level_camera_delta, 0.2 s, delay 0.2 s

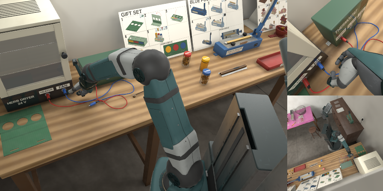R -273 803 798, -78 62 -3, 48 63 60, 15, tips 17 26 106, 17 68 108, 6 44 74. Base. Camera 858, 4 70 71, 100 -6 0

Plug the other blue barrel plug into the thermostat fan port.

R543501486528448480499t500500500i500500500m500500500 B500500500
